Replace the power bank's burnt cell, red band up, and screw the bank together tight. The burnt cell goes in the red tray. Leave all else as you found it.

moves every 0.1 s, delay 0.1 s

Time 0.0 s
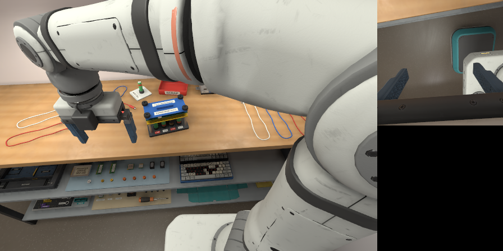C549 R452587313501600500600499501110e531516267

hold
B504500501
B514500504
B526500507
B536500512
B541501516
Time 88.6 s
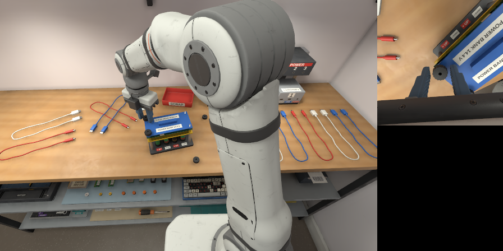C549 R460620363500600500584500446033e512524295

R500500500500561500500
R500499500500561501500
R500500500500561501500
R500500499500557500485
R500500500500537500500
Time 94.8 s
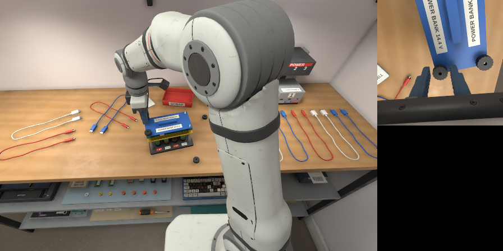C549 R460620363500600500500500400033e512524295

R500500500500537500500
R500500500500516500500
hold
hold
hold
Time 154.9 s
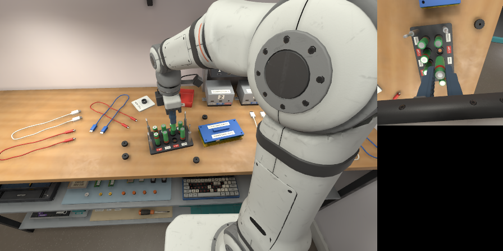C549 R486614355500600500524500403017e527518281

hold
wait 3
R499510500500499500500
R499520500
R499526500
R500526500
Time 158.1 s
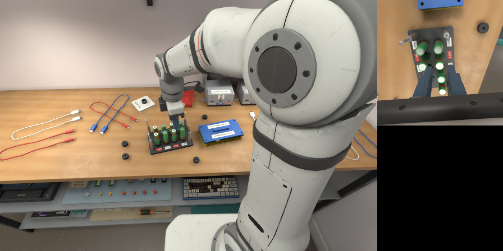C549 R491617356500600500525500403032e528518281

R548490510500500500540
R551497510500500500540
R552500511500500499540
R552501511500501499540
R551505510500501499540
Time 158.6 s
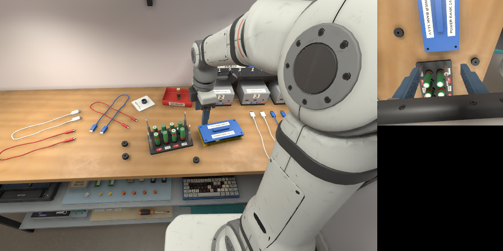C549 R515614361499600500525500403072e533517278

R548512510500500499533
R537526508
R523539505
R511538502
R503528501
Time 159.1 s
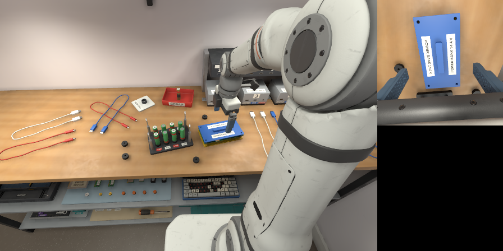C549 R533626365500600500525500403110e536518285

R500515500
hold
hold
hold
R500510500
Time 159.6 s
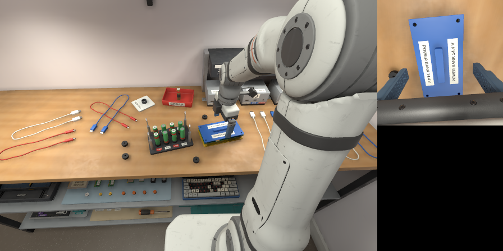C549 R534632365500600500525500403110e536519289

R500521500
R500529500
R500528500
R500523499
R500516500
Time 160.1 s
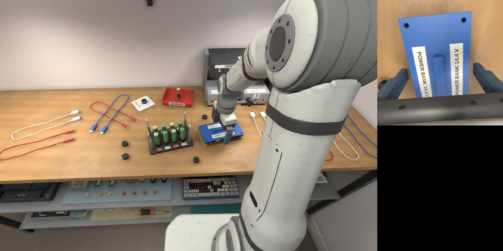C549 R534644365500600500525500403110e536522297

R500508499
hold
R500500500
R500500500500500500473
hold
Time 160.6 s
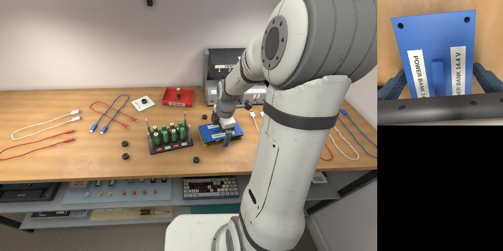C549 R534647365500600500525500403107e536522299

hold
hold
hold
hold
R500499500500500500492
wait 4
R500487500
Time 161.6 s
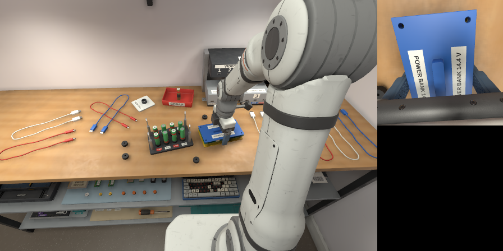C549 R534647365500600500525500403090e536522299

R500474500
R500459500
R499449500
R495444499
R488447498
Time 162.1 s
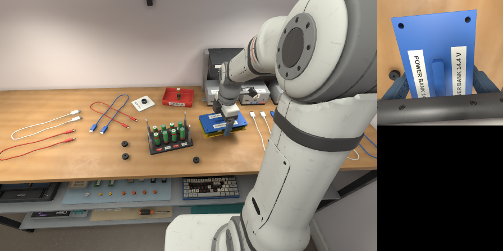C549 R533628365500600500525500403090e536519289

R472460497
R457475495
R447488494
R444496494500500501500
R443500494
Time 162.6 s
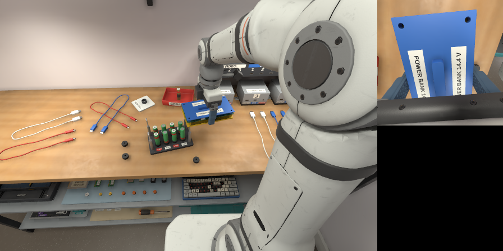C549 R514613363501600500525500403090e534517280

R443500493
R443500493
R446501493
R459506495
R475510497
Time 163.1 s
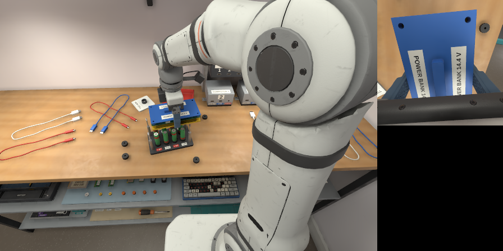C549 R484614359501600500525500403090e525519284

R489509499
hold
hold
R500499500
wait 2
R500501500
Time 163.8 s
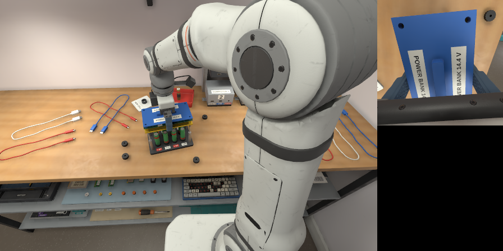C549 R481617359500600500525500403090e524519286

R500503500500499500500
R500505500
R500505500
R500505500
R500504500
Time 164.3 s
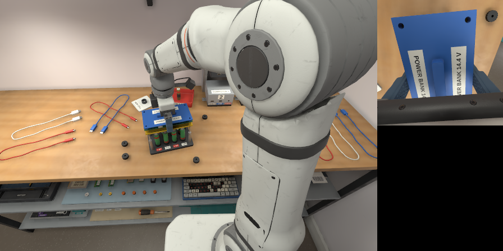C549 R481619359500600500526500403090e523520287

R501504499
R501505499
R500505500
R500505500
R500504500
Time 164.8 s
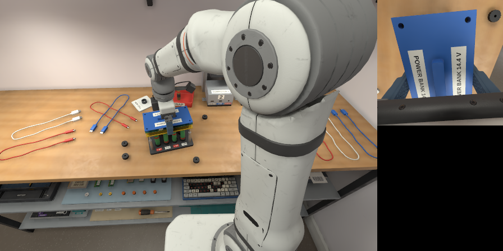C549 R481622359500600500526500403090e522520288

R500505500
R500505500
R500505500
R500504500
R500504500
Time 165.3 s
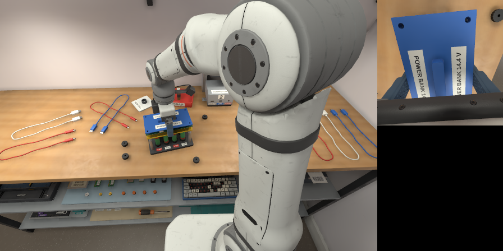C549 R481626359500600500526500403090e521521289

R500505499
R500505499
R500505500
R500504500
R500504500
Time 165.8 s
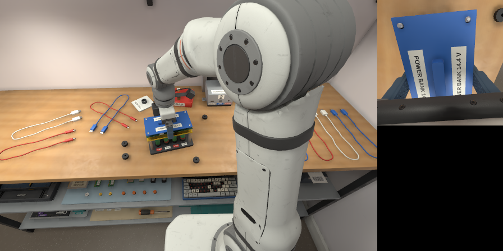C549 R481629359500600500526500403090e521521291

hold
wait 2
R500500500500500500520
hold
R500499500
hold
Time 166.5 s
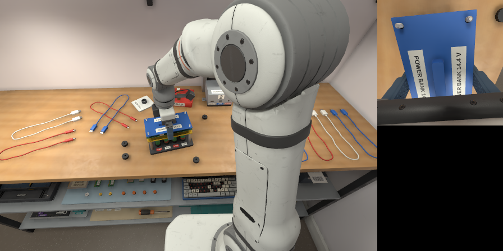C549 R481630359500600500526500403091e520521291

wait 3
R500500500
hold
hold
R500489500
R500478500
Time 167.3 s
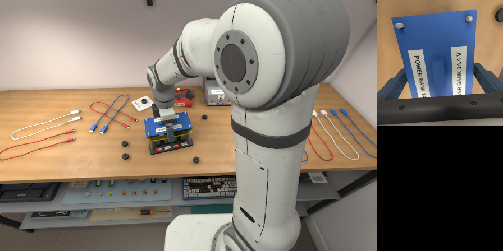C549 R481629359500600500526500403110e520521291

R500471500
R498470499500497500460
R488475493500484500460
R475482486500469500460
R463491480500460500460
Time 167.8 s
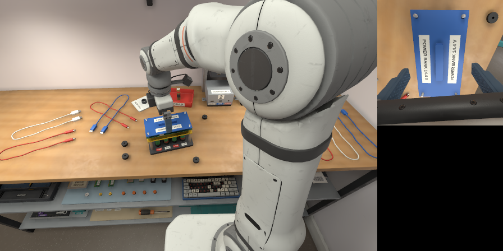C549 R477616357500600500540500408100e523519286

R457497477500458500460
R455500476500457500460
R455500475500456500460
R455502476500455500500
R457506476500454500500
